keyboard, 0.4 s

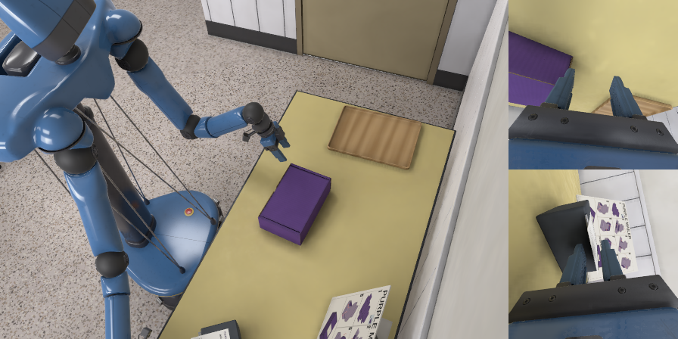R -324 1355 332, 97 0 22, 0 -100 0, 26. L -34 1345 1037, 42 90 -10, 23 0 97, 56. Base. Camera 2189, -9 81 58, 99 11 0

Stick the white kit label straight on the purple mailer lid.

R> x26
